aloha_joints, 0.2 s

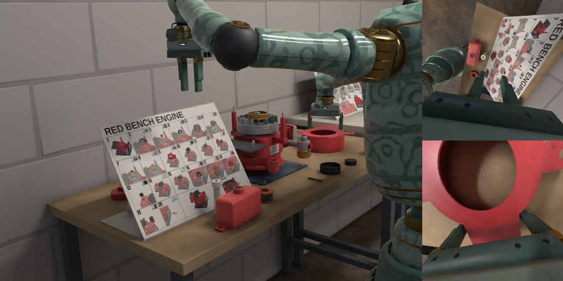R joints 75 45 -78 46 108 -90 -87, 576 -467 804, 0 0 -100, 92 40 0, 110. L joints 111 66 -81 96 152 -141 1, 468 399 1111, 1 -1 -100, 100 10 0, 34. Torso joints 302. Base. Camera -383 1244 1263, 66 -71 -24, -74 -67 -5
[1.943, 1.159, -1.416, 1.675, 2.656, -2.455, 0.023, 0.31, 1.315, 0.779, -1.363, 0.795, 1.887, -1.565, -1.515, 1.00, 0.302, 0.000, 0.000, 0.000]

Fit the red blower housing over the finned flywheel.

[1.943, 1.159, -1.416, 1.675, 2.656, -2.454, 0.023, 0.31, 1.304, 0.771, -1.360, 0.781, 1.877, -1.548, -1.527, 1.00, 0.302, 0.000, 0.000, 0.000]
